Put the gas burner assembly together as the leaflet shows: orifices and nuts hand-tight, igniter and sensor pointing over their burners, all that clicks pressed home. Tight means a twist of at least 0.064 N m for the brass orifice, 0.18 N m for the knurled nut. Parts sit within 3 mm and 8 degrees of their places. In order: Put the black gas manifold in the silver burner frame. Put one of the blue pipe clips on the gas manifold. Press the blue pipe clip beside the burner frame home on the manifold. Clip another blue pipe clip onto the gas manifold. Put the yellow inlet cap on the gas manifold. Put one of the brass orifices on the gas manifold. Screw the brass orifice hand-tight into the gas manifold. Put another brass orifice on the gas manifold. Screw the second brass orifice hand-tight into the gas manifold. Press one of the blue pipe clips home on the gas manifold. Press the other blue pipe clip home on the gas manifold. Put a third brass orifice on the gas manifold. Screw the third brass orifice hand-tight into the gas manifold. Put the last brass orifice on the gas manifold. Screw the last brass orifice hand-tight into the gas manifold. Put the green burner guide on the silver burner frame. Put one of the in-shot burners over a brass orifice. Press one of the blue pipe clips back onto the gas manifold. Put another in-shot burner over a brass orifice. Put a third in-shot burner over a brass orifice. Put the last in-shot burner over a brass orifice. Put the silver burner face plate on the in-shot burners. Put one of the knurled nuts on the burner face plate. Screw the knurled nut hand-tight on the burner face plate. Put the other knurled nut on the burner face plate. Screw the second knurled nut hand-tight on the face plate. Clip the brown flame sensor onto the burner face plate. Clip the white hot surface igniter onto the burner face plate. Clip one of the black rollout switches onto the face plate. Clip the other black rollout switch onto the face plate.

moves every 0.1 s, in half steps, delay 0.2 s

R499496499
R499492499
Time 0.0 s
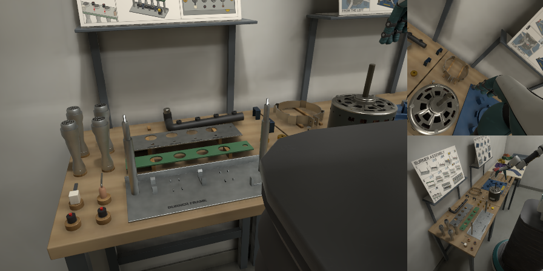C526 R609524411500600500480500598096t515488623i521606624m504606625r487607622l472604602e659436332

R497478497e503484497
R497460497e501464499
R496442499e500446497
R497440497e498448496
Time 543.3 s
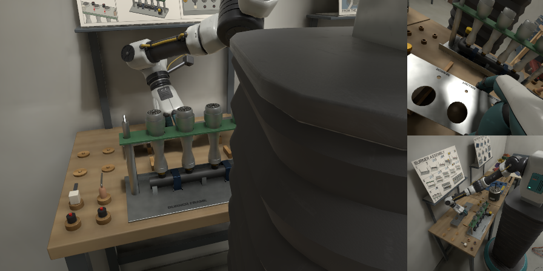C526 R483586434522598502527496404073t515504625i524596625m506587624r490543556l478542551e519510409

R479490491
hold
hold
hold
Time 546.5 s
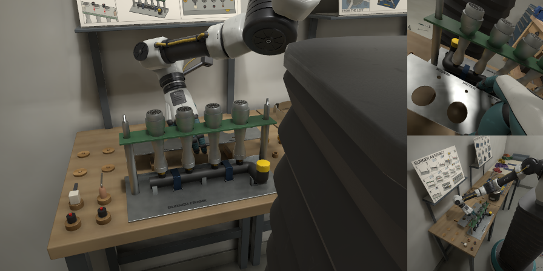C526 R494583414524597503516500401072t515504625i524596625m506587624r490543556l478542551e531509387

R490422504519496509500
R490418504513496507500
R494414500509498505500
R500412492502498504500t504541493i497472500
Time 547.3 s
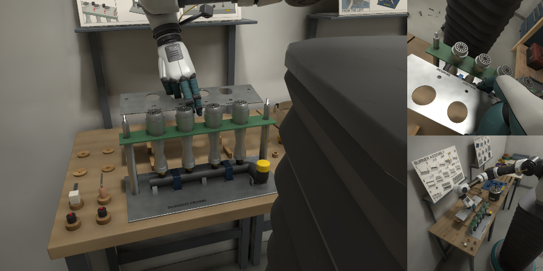C526 R492554413515596522521518404072t516504624i523596625m506587625r490543556l478542551e550490404

R509446439480498492500t503538495i498473500m500486499
R513460429480496492500t503537495i498474500m500487499
R515478423483498492500t502535496m500488500
R518494423487498496500i499475500
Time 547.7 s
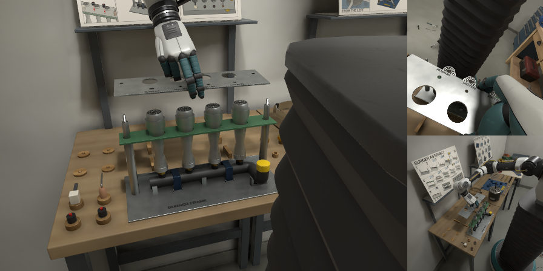C526 R493543403519598511523507403072t516504624i523596625m506587625r490543556l478542551e551477409

R518508429t501534496
R518514437i499476501
R513520452500500503500t501533497m501488499
R509520464t502532497i498477501m501489499
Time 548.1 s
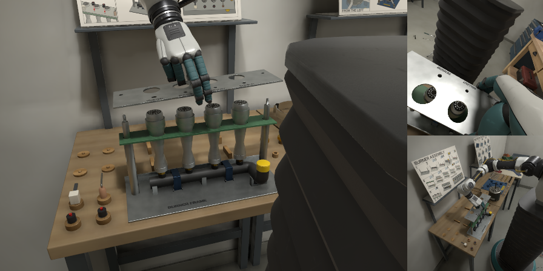C526 R497543389521598505525499403072t516504624i523595625m506587625r490543556l478542551e552474410

R505512480
hold
Rt502533497m500488499
hold
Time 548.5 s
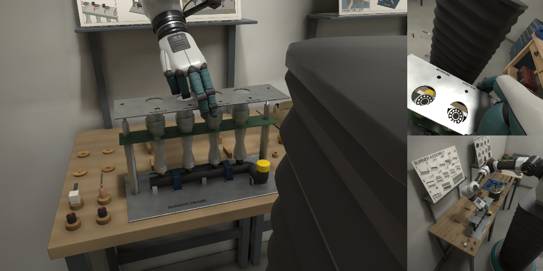C526 R498547383520598505525500403072t515504624i523596625m507587625r490543556l478542551e554475410

hold
hold
Rt502534497i499476501
R497496497
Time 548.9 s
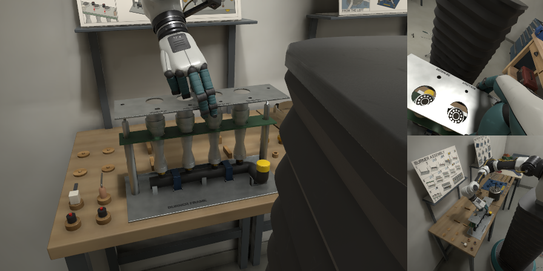C526 R498547383520598505525500403072t515504624i523596625m507587625r490543556l478542551e554475410

R496498499t502535496m500487498
Rt502537495i498475500
R499496499t502539495i498474500m499486498
Rt502538495m499487499
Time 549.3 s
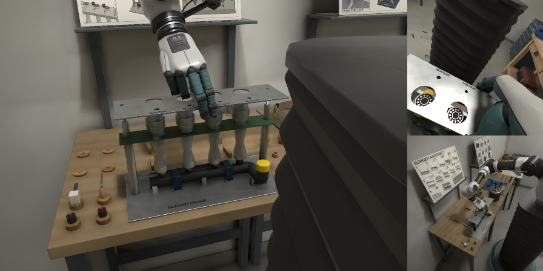C526 R498547383520598505525500403072t515504624i524595625m507587625r490543556l478542551e554477409

Rt503536496i498476500m500488499
R500498497497502500500
R501504496493502499500t503535497m500489499
R501510496
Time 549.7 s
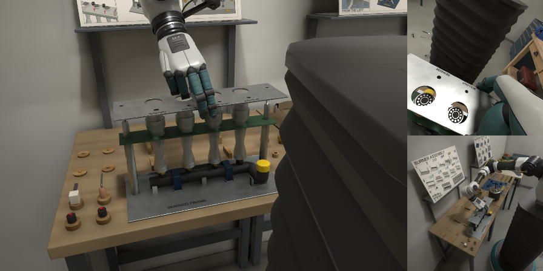C526 R498547383520598505525500403072t514504624i523595625m506586625r490543556l478542551e554477409

R500514494496500499500t503534497i499477501
R500510497t503536496
Rt503538496i499476501m500488499
Rt503539495i498475500m500487498
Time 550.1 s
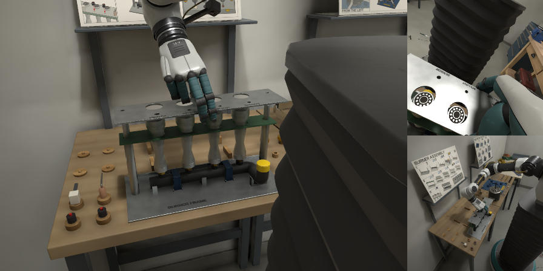C526 R498550383521598501524496403072t514503624i523595625m506586625r490543556l478542551e554481408

hold
hold
R500496497501500499500
R500500497501500496500
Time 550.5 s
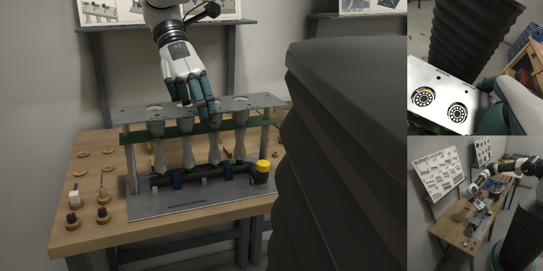C526 R498551383521598501524496403071t514504624i523595625m506586625r490543556l478542551e554483407

R500504497500500494500
R500504497t504537495i499476500m500489499
R500502497
R500502497t504536496
